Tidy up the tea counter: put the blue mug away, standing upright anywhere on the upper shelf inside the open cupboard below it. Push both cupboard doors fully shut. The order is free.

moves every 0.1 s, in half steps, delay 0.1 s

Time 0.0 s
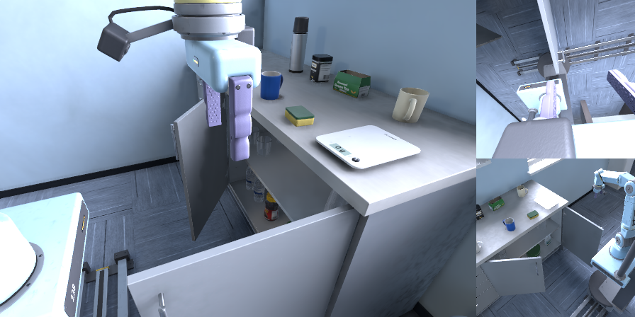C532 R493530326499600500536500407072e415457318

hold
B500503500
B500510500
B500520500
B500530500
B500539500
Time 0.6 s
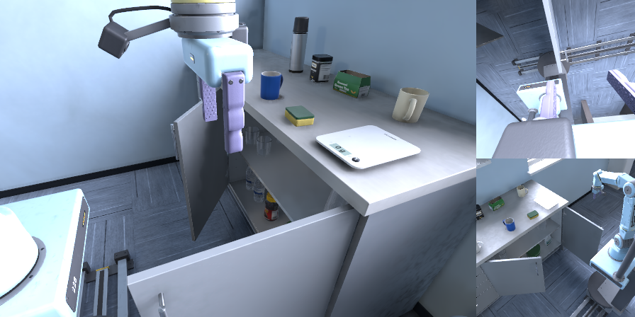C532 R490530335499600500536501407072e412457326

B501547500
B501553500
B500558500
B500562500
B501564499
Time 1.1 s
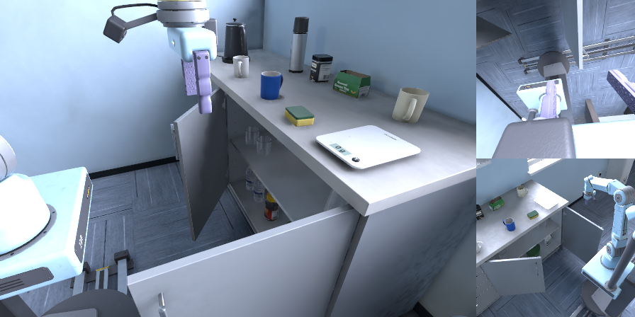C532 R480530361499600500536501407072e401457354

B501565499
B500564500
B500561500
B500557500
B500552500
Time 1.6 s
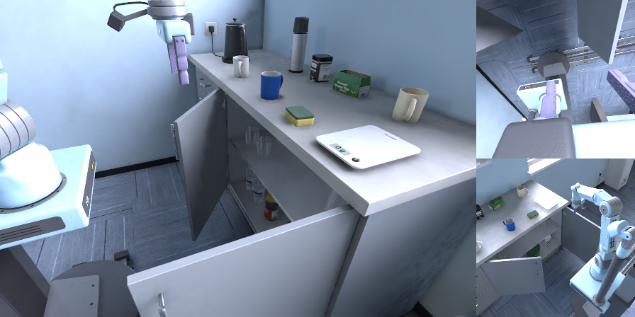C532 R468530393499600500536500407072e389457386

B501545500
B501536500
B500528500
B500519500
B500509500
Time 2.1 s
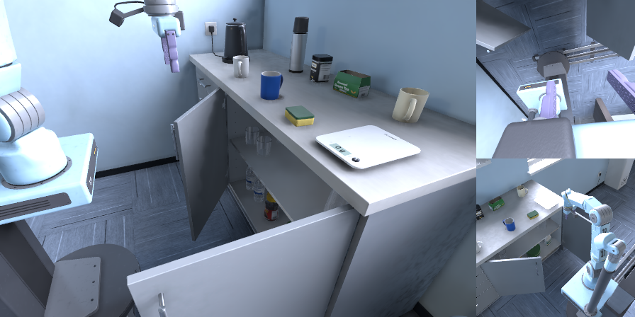C532 R461530411499600500536500407072e382457404

hold
hold
hold
hold
hold
R518506529502496495496
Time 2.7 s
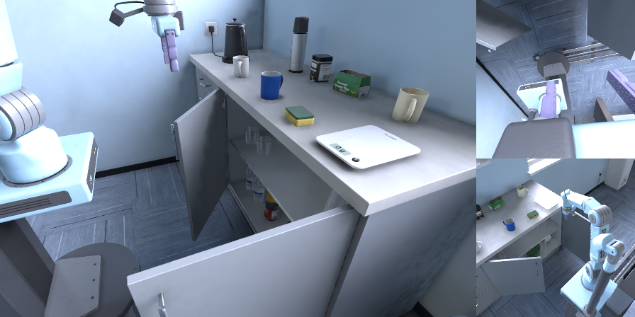C532 R461530411499600500536501407072e382457404

R534512559502490490490
R548518582502488486500
R554520590505488482493
R556520595507488481500
R555520598507488481493
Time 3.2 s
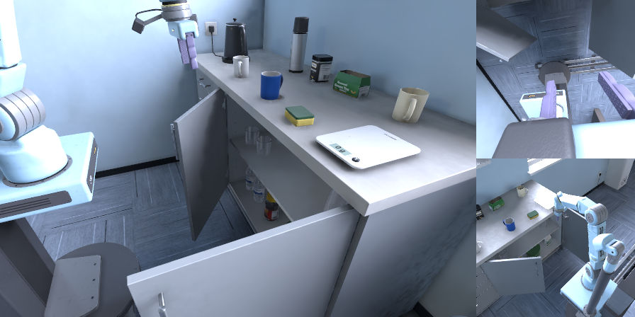C532 R472534430511599504545499411056e392460407

R555520598508490483500
R555520598508492483493
R557520597508494483500
R555518598510494482493
R558520599510496482500
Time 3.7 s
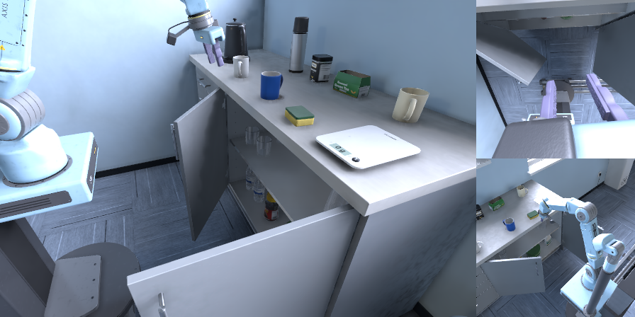C532 R487540457525596512552498415042e406467415

R557520597510496484495
R555520598512496483500
R557518597512498483500
R557516597510500484500
R557518597510500484500
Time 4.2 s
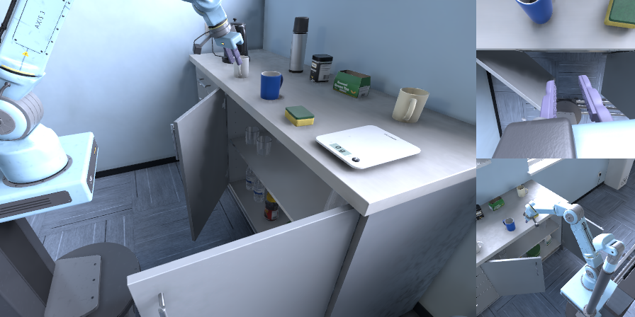C532 R502545484538590523554498416033e419478429

R552518591510500484500
R548516582511500486500
R537512562508500490500
R524506539506500493500
R514502522
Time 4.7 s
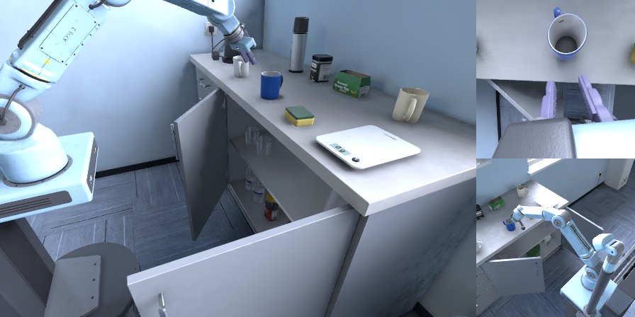C532 R513550506547583530554500416033e427489441

R507502510
hold
R500498500501500497500
hold
R499500498
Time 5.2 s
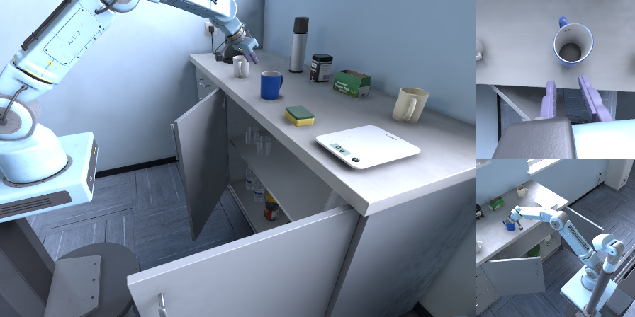C532 R515550508548582531554500416033e427490442

hold
R503502503502500499500
R523512516507500490500
R544524530513500481500
R556534541517500475500
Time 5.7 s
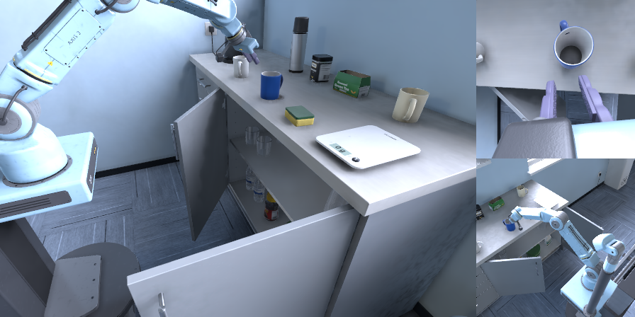C532 R518551510552578534554500416033e429494443

R558538540516500473500
R549542531513500481500
R540546521508500488500
R530544513504502494500
R520536506
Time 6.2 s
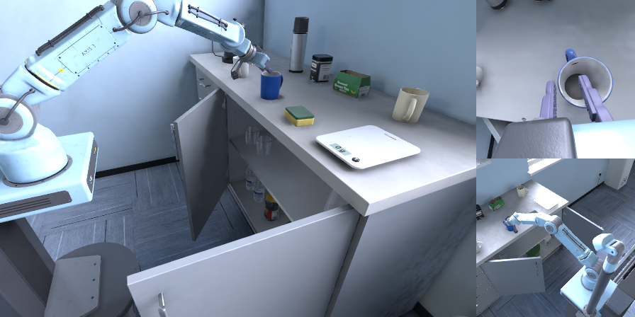C532 R531563519564564542555500416033e436507450

R511518500502500499500
R504506498
hold
R500502500500500500467
hold
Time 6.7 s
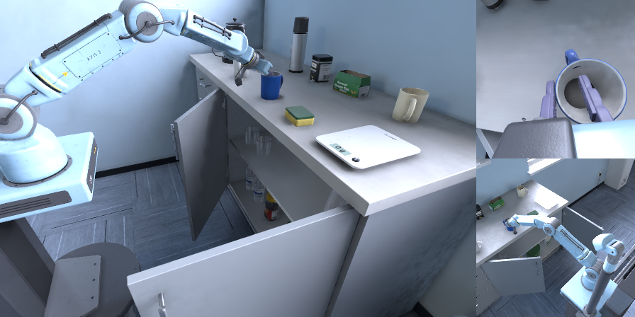C532 R533567519565563542554501416033e437509450

hold
hold
hold
hold
hold
hold
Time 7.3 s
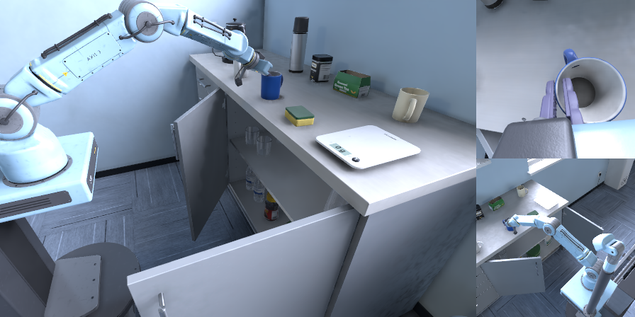C532 R533567519565563542554500416011e437509450

R497478497
R490458492
R474452477
R460462465499502498500
R460478465
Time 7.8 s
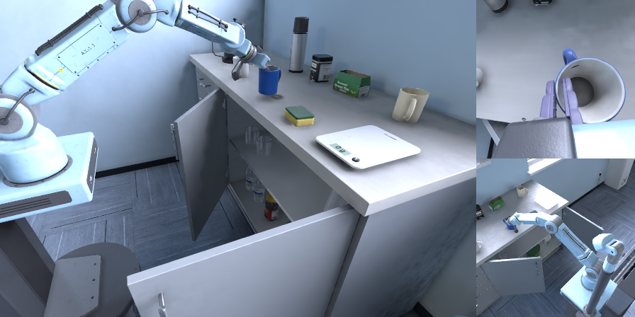C532 R528558514565563542554501416010e432499447

R466492474
R482500484
hold
hold
hold
R483498472
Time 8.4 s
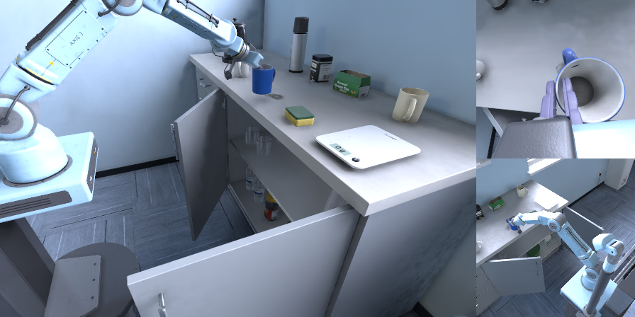C532 R523558511565563542553501416010e428493445

R466498441499502498500
R454496418499506498500
R447498412498506501500
R445498407498506501500
R445500402500508500500
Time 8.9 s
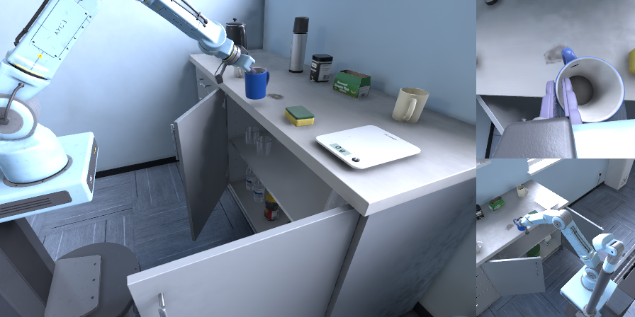C532 R513557492567563539550500414010e417479436

R446504404500508500500
R446510406500506500500
R452530410498506501500e473478484
R462554421498508501500e495496502
R477580445e523520516
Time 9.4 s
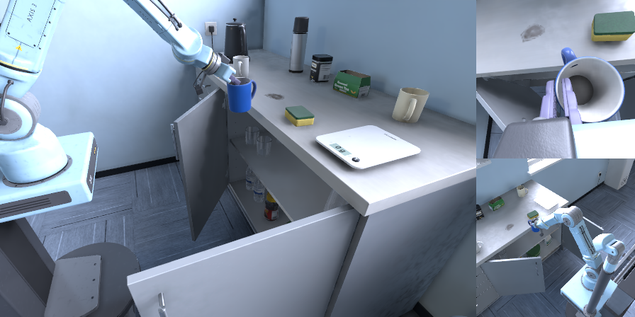C532 R498564465570563534544500410010e409471431

R490598458500504500500
R499606478500504500500
R504606489
R507606492497502499500
R508608490499504498500
